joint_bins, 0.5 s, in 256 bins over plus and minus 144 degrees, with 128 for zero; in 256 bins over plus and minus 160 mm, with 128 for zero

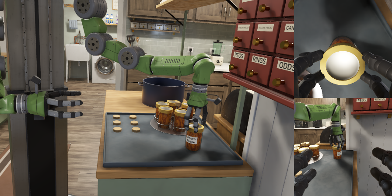R joints 4 -43 60 68 119 -91 22, 444 33 236, 31 95 0, 95 -31 0, 94, tips 18 -55 147, 18 55 147, -18 55 147, -18 -55 147. L joints 33 19 45 34 140 119 -139, 542 496 113, 1 0 -100, 40 -92 0, 57, tips 18 36 146, 18 -37 146, -18 -36 146, -18 35 146. Torso joints 823. Base. Camera 1211 -228 485, -79 55 -27, 56 83 7

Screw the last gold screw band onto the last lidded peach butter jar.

128 128 128 128 128 128 128 201 128 128 128 128 128 128 128 128 128 128 128 128 126 122 131 137 121 139 167 84 128 128 128 129 128 128 129 128 128 129 128 128 128 128 128 128
